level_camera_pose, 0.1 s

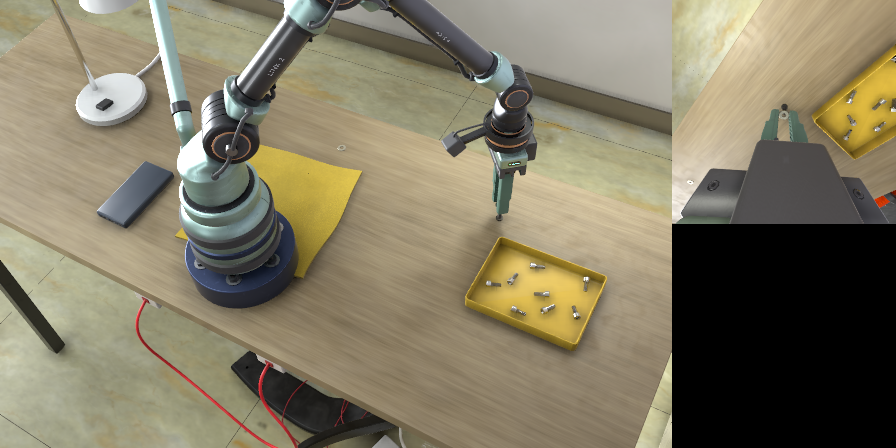R 158 935 778, -1 100 0, 13 0 -99, 15. Camera 980, -8 78 63, 99 11 0
R539734444499600500513500401015

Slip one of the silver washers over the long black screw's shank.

R540734444499600500513500401010
